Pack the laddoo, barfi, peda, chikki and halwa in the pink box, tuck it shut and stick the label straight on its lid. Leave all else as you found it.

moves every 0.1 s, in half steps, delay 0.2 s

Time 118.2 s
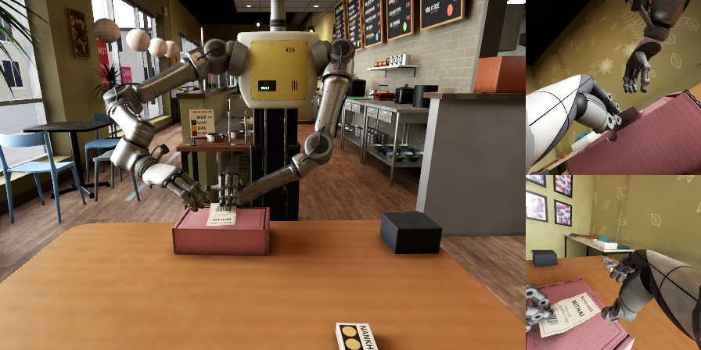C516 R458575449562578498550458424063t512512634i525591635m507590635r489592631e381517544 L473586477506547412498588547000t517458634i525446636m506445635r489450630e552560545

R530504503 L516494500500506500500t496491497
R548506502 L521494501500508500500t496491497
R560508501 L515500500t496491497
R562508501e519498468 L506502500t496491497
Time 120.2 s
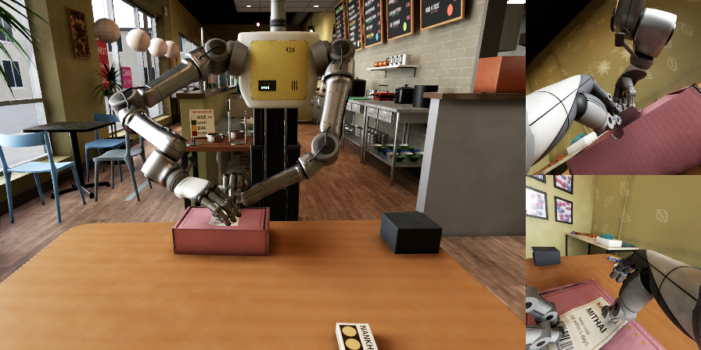C516 R478584449562579498550460423060t513514634i525591635m507590635r489592631e389521534 L476586477502547412500588547000t517458634i525446636m507445636r489450630e558560543

Rt499492500 Lt500501500i500499500m500499500r500499500
Rt499491500 L502494500m500499500
L501494498t500501500i500496501m500498500r500498500
Rt498490500 L501494498i501492502m500498500r500498500
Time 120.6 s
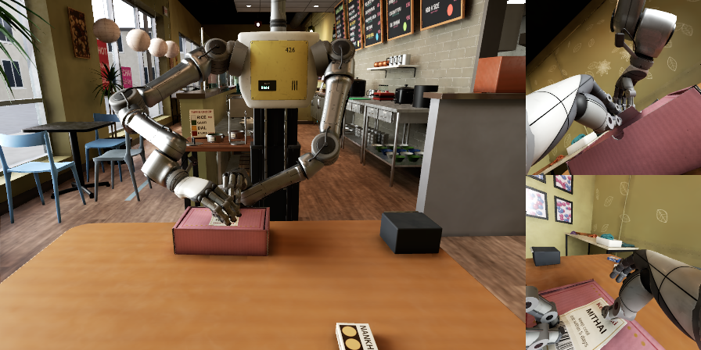C516 R478584449562579498550460423061t513514634i525591635m507590635r489592631e389521534 L475586477501547412500588547000t517460635i525447635m507445636r489449630e558560543

L501492498t499504499i501491500m500495500r500494500
L503490495t499509499i501487500m500490500r500491500
Rt498489500 L503492495t498511499i500490499m500490500r500486501
L503494497t498510500r500489501
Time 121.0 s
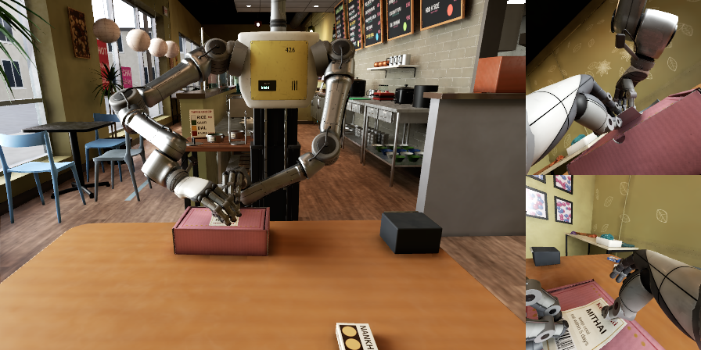C516 R478584449562579498550459423061t512513634i525591635m507590635r489592631e389521534 L475584476501547412500588547009t516464634i525439636m507439635r489443630e558560542

Rt498488499
hold
Rt498488499 L502498501
Rt498488500 Lt500500501
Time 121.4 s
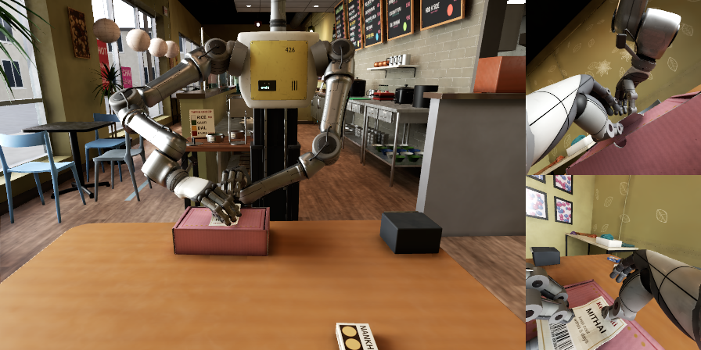C516 R478584449562579498550459423062t512513634i525591635m507590635r489592631e389521534 L475584475501547412500588547025t515473634i525432636m507432636r489432631e558559542

Rt498488500 Lt500499500
Rt498487500 Lt500498500
Lt500497500
hold
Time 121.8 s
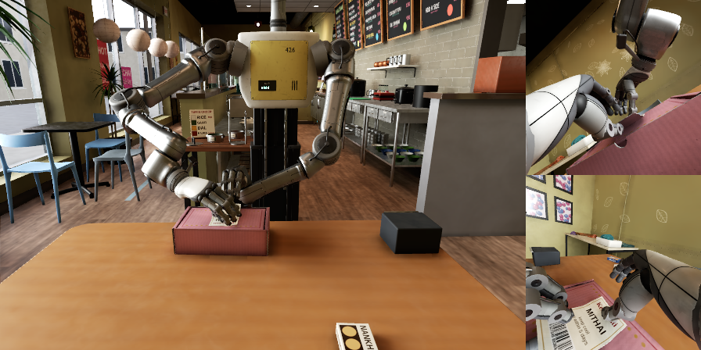C516 R478584449562579498549459423062t512512634i525591635m507590635r489592631e389521534 L476584475502547412500588547024t515473634i525432636m507432636r489432631e559559542

Rt498487499 L500498502t500498500
L500496506t500498500
Rt498486499 L501494512
L500492516
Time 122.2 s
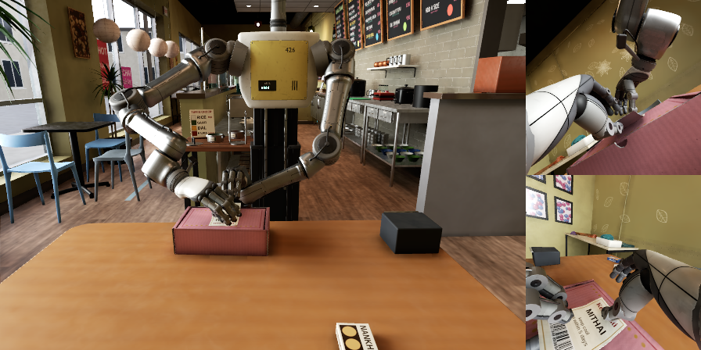C516 R478584449562579498550459423062t512512634i525591635m507590635r489592631e389521534 L476583476502547412500588547022t515471634i525432636m507432636r489432631e559560542

Rt498488500 L501490520
L500488525t500498499
R501510504496500499500t498489499 L498488525
L499490521
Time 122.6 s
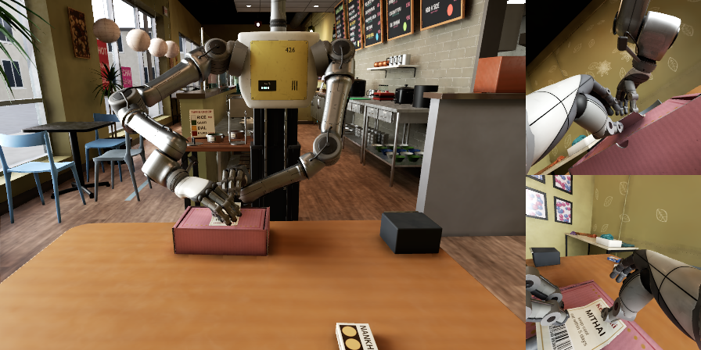C516 R478584449562579499549460423065t512510634i525591635m507590635r489592631e388520534 L476583478502547412500588547022t515471635i525432636m507432636r489432631e559560542

Rt499492499 L499490519t501497499
Rt499493500
Rt499494500
Rt499495500 Lt501496498
